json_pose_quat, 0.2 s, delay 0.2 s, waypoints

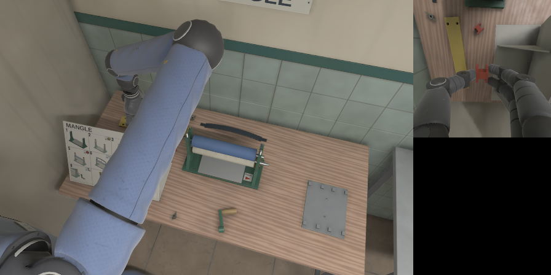R 746 58 999, 0 2 -100, -100 -4 0, 22, tips 0 -23 176, 15 21 178, -15 22 178. Base. Camera 104 -502 2125, 49 20 -85, 34 -94 -2
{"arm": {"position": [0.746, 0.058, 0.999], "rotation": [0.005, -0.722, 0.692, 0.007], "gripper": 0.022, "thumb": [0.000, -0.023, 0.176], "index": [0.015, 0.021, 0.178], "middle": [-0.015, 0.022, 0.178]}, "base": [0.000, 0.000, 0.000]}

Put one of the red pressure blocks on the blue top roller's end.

{"arm": {"position": [0.750, -0.027, 1.047], "rotation": [0.001, -0.884, 0.468, 0.005], "gripper": 0.008, "thumb": [0.000, -0.016, 0.174], "index": [0.015, 0.015, 0.176], "middle": [-0.015, 0.017, 0.176]}}
